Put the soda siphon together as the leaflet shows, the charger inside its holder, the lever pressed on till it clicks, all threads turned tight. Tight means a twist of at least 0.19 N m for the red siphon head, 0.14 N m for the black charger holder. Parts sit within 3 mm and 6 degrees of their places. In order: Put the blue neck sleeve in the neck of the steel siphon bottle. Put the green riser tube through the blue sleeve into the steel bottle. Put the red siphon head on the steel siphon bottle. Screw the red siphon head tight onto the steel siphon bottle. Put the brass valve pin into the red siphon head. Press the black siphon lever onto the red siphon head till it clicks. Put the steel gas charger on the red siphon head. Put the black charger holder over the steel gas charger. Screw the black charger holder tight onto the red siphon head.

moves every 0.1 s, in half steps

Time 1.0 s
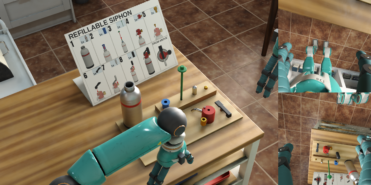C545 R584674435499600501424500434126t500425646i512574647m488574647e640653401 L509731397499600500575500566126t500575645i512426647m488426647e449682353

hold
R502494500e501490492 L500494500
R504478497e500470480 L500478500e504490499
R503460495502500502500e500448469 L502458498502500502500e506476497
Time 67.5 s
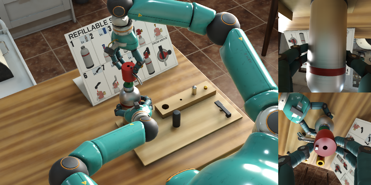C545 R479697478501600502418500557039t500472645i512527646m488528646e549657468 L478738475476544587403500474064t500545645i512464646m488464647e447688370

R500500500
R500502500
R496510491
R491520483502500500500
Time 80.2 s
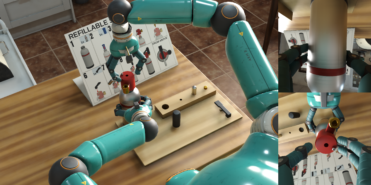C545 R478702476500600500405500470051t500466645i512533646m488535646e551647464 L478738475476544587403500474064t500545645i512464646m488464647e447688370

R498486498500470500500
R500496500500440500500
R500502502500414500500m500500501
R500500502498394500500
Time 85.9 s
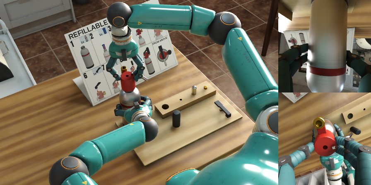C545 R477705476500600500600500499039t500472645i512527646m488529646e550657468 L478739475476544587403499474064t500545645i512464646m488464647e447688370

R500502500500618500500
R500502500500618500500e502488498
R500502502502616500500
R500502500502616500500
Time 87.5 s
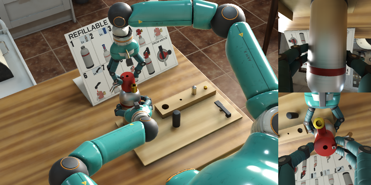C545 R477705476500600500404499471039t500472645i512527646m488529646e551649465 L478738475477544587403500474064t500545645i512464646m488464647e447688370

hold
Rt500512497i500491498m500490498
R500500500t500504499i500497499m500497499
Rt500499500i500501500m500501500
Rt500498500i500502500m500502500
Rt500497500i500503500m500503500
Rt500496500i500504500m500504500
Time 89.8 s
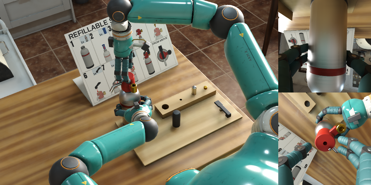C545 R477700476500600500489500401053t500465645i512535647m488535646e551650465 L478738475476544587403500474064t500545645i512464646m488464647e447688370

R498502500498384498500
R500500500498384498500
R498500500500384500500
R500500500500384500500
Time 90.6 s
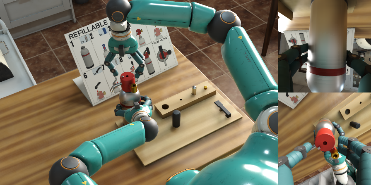C545 R477701476500600500600500505053t500465645i512535647m488535646e549655467 L478738475476544587403500474064t500545645i512464646m488464647e447688370

R500500498500384500500
R500500498498384500500
R500502498498384500500
R500500500500382500500
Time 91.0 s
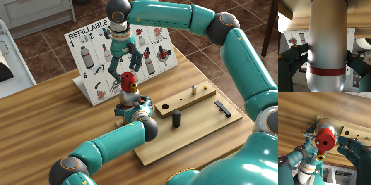C545 R477701476500600500561500579053t500465645i512535647m488535646e549658468 L478738475476544587403500474064t500545645i512464646m488464647e447688370

R502500500500384500500e500502502
R500500498498382500500
R500500500498382500500
R500500500498384500500
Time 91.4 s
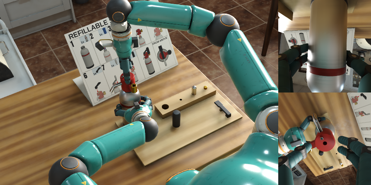C545 R477701476500600500479500598053t500465645i512535647m488535646e549659468 L478738475476544587403500474064t500545645i512464646m488464647e446688370

R502500500500384500500
R502500500500382500500
R500500500498386500500
R500500500500404500500e500500500
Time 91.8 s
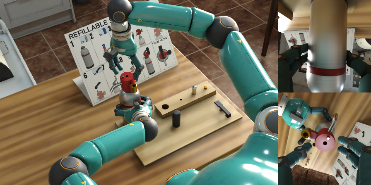C545 R477701476500600500413500550053t500465645i512535647m488535646e549661469 L478738475476544587403500474064t500545645i512464646m488464647e446688370

R500500500500428500500
R500498500500460500500
R500502500500486500500
hold
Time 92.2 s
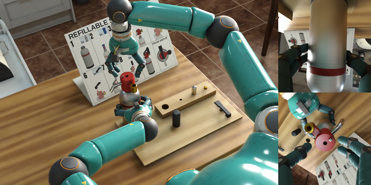C545 R477701476500600500403500526053t500465645i512535647m488535646e549661469 L478738475476544587403500474064t500545645i512464646m488464647e447688370

hold
R500512500
R500522500t500502500i500497500m500497500
R500522500t500506499i500496499m500496499
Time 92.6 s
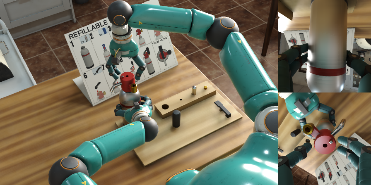C545 R477704476500600500403500526051t500465645i512533647m488533646e549662469 L478738475476544587403500474064t500545645i512464646m488464647e447688370

R500514500t500503500i500497500m500497500
Rt500510500i500490500m500490500
Rt500510501i500489501m500489501
Rt500506499i500496500m500497500
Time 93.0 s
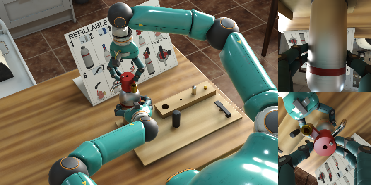C545 R477705476500600500403500526040t500471647i512528648m488528647e550663469 L478738475476544587403500474064t500545645i512464646m488464647e447688370

Rt500513495i500492497m500492497
Rt500521492i500486495m500485495
R500502500500504500500
R500500498500528500500t500522492i500483495m500482495
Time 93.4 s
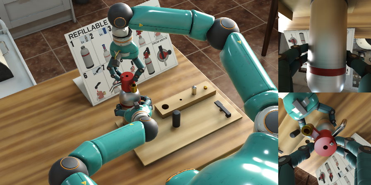C545 R477705476500600500404500530039t500472645i512528646m488529646e550663469 L478738475477544587403500474064t500546645i512464646m488464647e447688370

R500500498500558500500
R498500500500586500500t500521493
R498500500500604500500
R498500498500612500500
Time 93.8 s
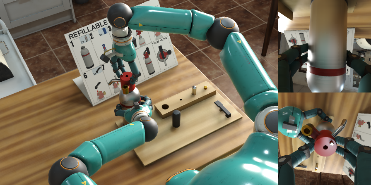C545 R477705476500600500443500582038t500473645i512527646m488528646e550663469 L478738475477544587403500474064t500546645i512464646m488464647e446688370

R500500498500614500500e500490498
R500500500500616500500
R500500500500614500500
R500500500500614500500
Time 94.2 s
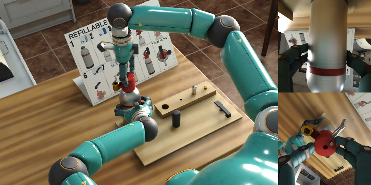C545 R477705476500600500524500597038t500473645i512527646m488528646e550661469 L478738475477544587403500474064t500546645i512464646m488464647e446688370

R498500500500614498500e501490496
R498500500500614498500
R500500500502614500500
R500500500502616500500
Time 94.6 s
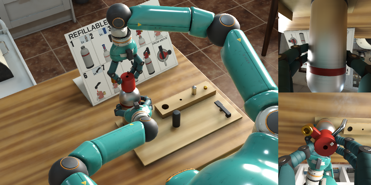C545 R477705476500600500589500546038t500472645i512527646m488528646e550659468 L478739475477544587403500474064t500546645i512464646m488464647e447688370

R500500502500614500500
R500500502500614500500t500516495i500488497m500487497e503484495
R500500502502616500500t500515496
R502500500502614500500
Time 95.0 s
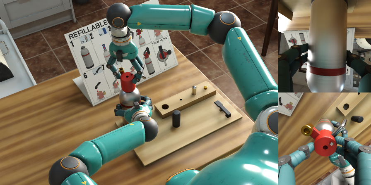C545 R477705476501600500593499464039t500472645i512527646m488528646e550656467 L478738475476544587403500474064t500546645i512464646m488464647e447688370

R500500500502614502500t500518495i500487497m500485497
R502500500500614500500t500516495i500489497m500487497
R502500500500614500500
R500500500502616500500
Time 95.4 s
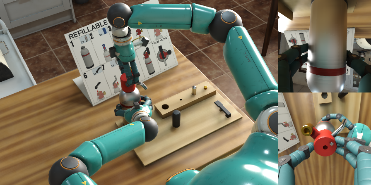C545 R477705476500600500535500406039t500472645i512527646m488528646e550655467 L478738475477544587403500474064t500546645i512464646m488464647e447688370

R502500500502612500500
R502500498500598500500
R504500497500578500500t500518495i500487497m500486497
R502500500500554500500t500520494i500485496m500484496
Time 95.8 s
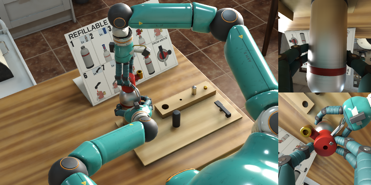C545 R478705476500600500471500404039t500472645i512527646m488529646e551653467 L478738475477544587403500475064t500546645i512465646m488465646e446688370

R502500500500532500500t500522492i500484495m500482495
R500500500500516500500i500484496 Lt500461491i500530491m500530490
Ri500485496
hold
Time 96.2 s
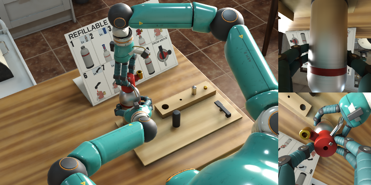C545 R478705476500600500463500407038t500472645i512527646m488529647e551653467 L478738475478544587403500476064t500547645i512465646m488465645e446688369

hold
Rt500511497i500492498m500490498
Rt500499500i500499500m500499500
Rt500498500i500501500m500501500
Rt500498500i500503500m500502500
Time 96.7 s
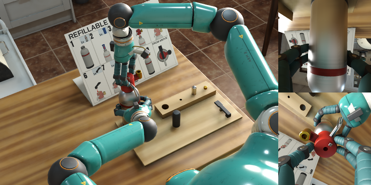C545 R478705476500600500463500407042t500470645i512527646m488531647e551653467 L478738475477544587403500475064t500547645i512465646m488465646e446688370

Rt500497500i500505500m500503500
Rt500495500i500507500m500505500
Rt500495500i500506500m500505500
Rm500502500
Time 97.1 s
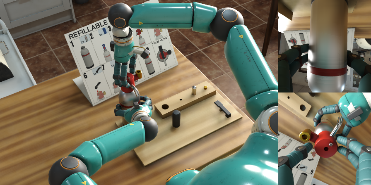C545 R478706476500600500462500408051t500466645i512533646m488535647e551653467 L478738475476544587403500474064t500547645i512465646m488465645e447688370

hold
hold
R500494500
R500486500
R500476498
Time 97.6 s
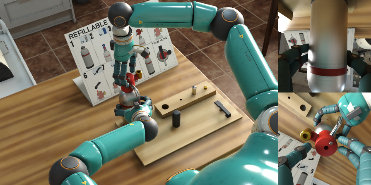C545 R478704476500600500462500408054t500464645i512535646m488536647e551653467 L478738475476544587403500474064t500547645i512465646m488465645e447688370

R500468498e496480491
R500468500
R500474500
R500488500
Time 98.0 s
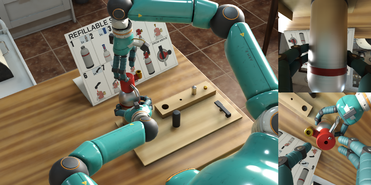C545 R478698476500600500462500408054t500464645i512535646m488536647e551649465 L478738475476544587403500474064t500547645i512465646m488465645e447688370

R500492500
R500498500
hold
hold
Rt500498501i500502501m500501501
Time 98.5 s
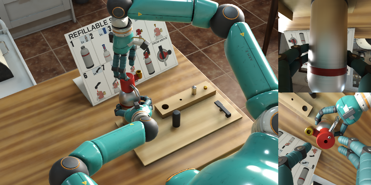C545 R478697476500600500462500408054t500464645i512535646m488536647e551649465 L478738475476544587403500474064t500547645i512465646m488465645e447688370

Rt500488503i500511502m500511502
Rt500478504i500525503m500524503
Rt500469500i500531500m500529500
Rt500473497i500528497m500528497
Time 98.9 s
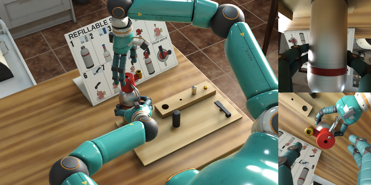C545 R478697476500600500462500408107t500438648i512563649m488561649e551649465 L478738475476544587403500474064t500547645i512465646m488465645e447688370

Rt500482497i500516497
Rt500491498
hold
hold
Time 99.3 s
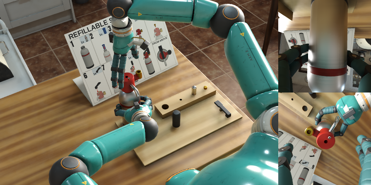C545 R478697476500600500462500408126t500425646i512574647m488574647e551649465 L478738475476544587403500474064t500547645i512465646m488465645e447688370

R507496505500496500500t500508500i500492500m500492500
R518494509500492500500t500512500i500488500m500488500
R533500516500486500500t500511500i500489500m500489500 Li500529492m500529492
R547510524500480500500t500509499i500490499m500489499
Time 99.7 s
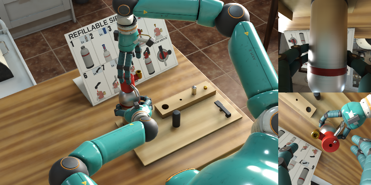C545 R483697478500600500469500405108t500437646i512561647m488562647e554649466 L478738475477544587403500474064t500546645i512465646m488465646e447688370

R559520532500478500500t500507500i500489500m500489500
R566528537500478500500t500506500i500489500m500489500
R570534538500478500500t500506500i500488500m500488500
R570534536500478500500t500507499i500488496m500488496
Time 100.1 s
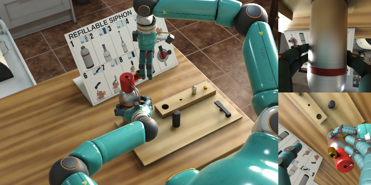C545 R497703486500600500485500401085t500445646i512548647m488547647e568652469 L478738475477544587403500474064t500546645i512465646m488465646e447688370

R570536536500478498500t500507500i500488492m500488492
R568538536498478498500t500508500i500487485m500487485
R568540536498478500500t500509497i500489487m500489487
R568542536500478500500t500509493i500490492m500490492
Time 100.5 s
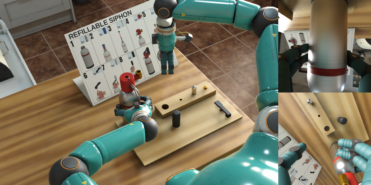C545 R512712494500600500502500400058t500455644i512531632m488531632e581657470 L478738475477544587403500474064t500546645i512465646m488465646e447688370

R568544536500478500500t500509490i500490498m500490498
R567544534500478500500t500513487i500489500m500489500
R565546535500478500500t500511490i500495500m500495500
R563548533500478500500t500508494i500495500m500495500
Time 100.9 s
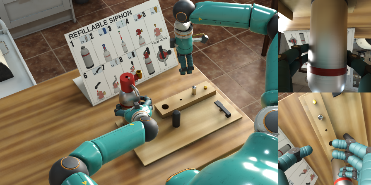C545 R527722501500600500519500402034t500470630i512521631m488521631e593660469 L478738475477544587403500474064t500546645i512465646m488465646e447688370

R563550533500478500500t500506498
R561550532500478500500t500505500
R561554532500478500500t500507500
R556558530500478500500t500504499i500498499m500499499
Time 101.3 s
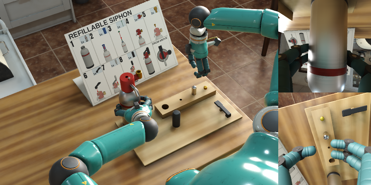C545 R540733508500600500535500406025t500477630i512519631m488519631e601663468 L478738475477544587403500474064t500546645i512465646m488465646e447688370

R550564527500478500500t500506498i500496498m500496498e520506496
R541564523500480500500t500500499i500499499m500499499e510506498
R527560515500484500500t500501501i500502501m500501501
R516556507500488500500m500502501
